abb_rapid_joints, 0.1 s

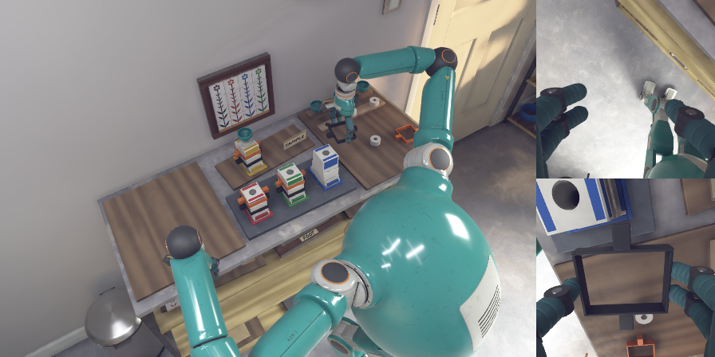R joints 150 95 -97 123 119 -95 90, 391 -270 171, 0 0 -100, 84 -54 0, 77, tips 0 -48 145, 12 45 147, -12 45 146. L joints 112 121 -60 120 -62 104 -42, 338 416 181, 0 0 -100, 28 -96 0, 70, tips 0 45 145, 12 -43 147, -12 -43 147. Torso joints 375. Base. Camera -110 589 1117, 46 -45 -77, -76 -64 -8
T_ROB_R: MoveAbsJ [150.1,95.1,-97.2,122.6,119.0,-95.1,89.7], vmax, fine, tool0;
T_ROB_R: g_MoveTo 76.5;
T_ROB_R: Set_thumb [0.0,-48.3,145.3];
T_ROB_R: Set_index [11.5,45.4,146.6];
T_ROB_R: Set_middle [-11.5,45.3,146.5];
T_ROB_L: MoveAbsJ [112.3,121.2,-60.4,120.2,-61.6,104.1,-42.2], vmax, fine, tool0;
T_ROB_L: g_MoveTo 70.4;
T_ROB_L: Set_thumb [0.0,44.7,145.0];
T_ROB_L: Set_index [11.5,-42.9,146.8];
T_ROB_L: Set_middle [-11.5,-42.8,146.5];
Set_torso [375.4];
Set_base [0.0,0.0,0.0];

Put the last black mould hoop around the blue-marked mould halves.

T_ROB_R: MoveAbsJ [150.6,88.0,-94.4,121.4,122.0,-94.2,90.6], vmax, fine, tool0;
T_ROB_R: g_MoveTo 61.7;
T_ROB_R: Set_thumb [0.0,-20.9,142.2];
T_ROB_R: Set_index [11.5,24.6,144.6];
T_ROB_R: Set_middle [-11.5,23.4,144.4];
T_ROB_L: MoveAbsJ [112.3,121.3,-60.4,120.2,-61.6,104.0,-42.3], vmax, fine, tool0;
T_ROB_L: g_MoveTo 70.8;
T_ROB_L: Set_thumb [0.0,45.6,145.0];
T_ROB_L: Set_middle [-11.5,-43.1,146.6];
Set_base [0.1,0.0,0.0];
